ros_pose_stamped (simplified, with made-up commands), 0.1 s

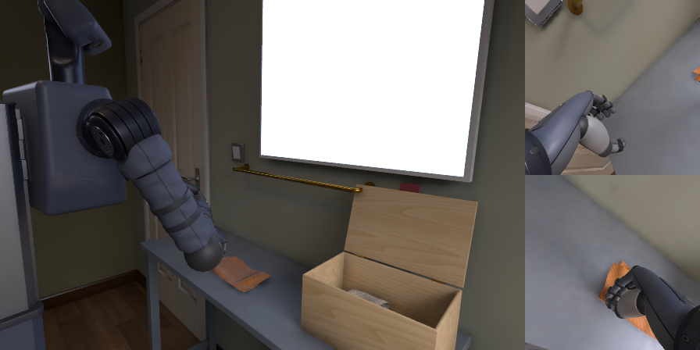R 462 -8 32, -21 9 -97, 96 -18 -23, 0, tips 14 43 123, 22 52 125, 4 50 125, -13 51 122, -27 53 109. L 580 240 153, 6 -2 -100, -94 34 -7, 51, tips 15 -14 124, 21 -80 126, 4 -80 126, -13 -80 121, -28 -82 109. Camera -224 -815 506, 77 62 -15, 63 -77 1
right_pose: {position: {x: 0.4616, y: -0.0084, z: 0.0325}, orientation: {x: -0.768, y: -0.630, z: 0.055, w: 0.104}}
right_gripper: {position: 0.0000}
right_thumb: {thumb_x: 0.0144, thumb_y: 0.0430, thumb_z: 0.1233}
right_index: {index_x: 0.0216, index_y: 0.0523, index_z: 0.1255}
right_middle: {middle_x: 0.0043, middle_y: 0.0505, middle_z: 0.1252}
right_ring: {ring_x: -0.0126, ring_y: 0.0509, ring_z: 0.1217}
right_little: {little_x: -0.0275, little_y: 0.0528, little_z: 0.1087}
left_pose: {position: {x: 0.5802, y: 0.2404, z: 0.1532}, orientation: {x: -0.574, y: 0.818, z: -0.026, w: 0.019}}
left_gripper: {position: 0.0510}
left_thumb: {thumb_x: 0.0149, thumb_y: -0.0139, thumb_z: 0.1244}
left_index: {index_x: 0.0210, index_y: -0.0798, index_z: 0.1256}
left_middle: {middle_x: 0.0041, middle_y: -0.0799, middle_z: 0.1258}
left_ring: {ring_x: -0.0130, ring_y: -0.0801, ring_z: 0.1213}
left_little: {little_x: -0.0278, little_y: -0.0825, little_z: 0.1091}

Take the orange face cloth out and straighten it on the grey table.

right_pose: {position: {x: 0.4625, y: -0.0088, z: 0.0243}, orientation: {x: -0.767, y: -0.630, z: 0.054, w: 0.105}}
right_gripper: {position: 0.0003}
right_thumb: {thumb_x: 0.0153, thumb_y: 0.0461, thumb_z: 0.1224}
right_index: {index_x: 0.0213, index_y: 0.0501, index_z: 0.1247}
right_middle: {middle_x: 0.0044, middle_y: 0.0497, middle_z: 0.1249}
right_ring: {ring_x: -0.0126, ring_y: 0.0469, ring_z: 0.1217}
right_little: {little_x: -0.0275, little_y: 0.0508, little_z: 0.1087}
left_pose: {position: {x: 0.5802, y: 0.2401, z: 0.1533}, orientation: {x: -0.574, y: 0.818, z: -0.026, w: 0.019}}
left_gripper: {position: 0.0509}
left_thumb: {thumb_x: 0.0150, thumb_y: -0.0142, thumb_z: 0.1244}
left_index: {index_x: 0.0209, index_y: -0.0793, index_z: 0.1256}
left_middle: {middle_x: 0.0041, middle_y: -0.0800, middle_z: 0.1258}
left_ring: {ring_x: -0.0129, ring_y: -0.0795, ring_z: 0.1213}
left_little: {little_x: -0.0278, little_y: -0.0827, little_z: 0.1090}
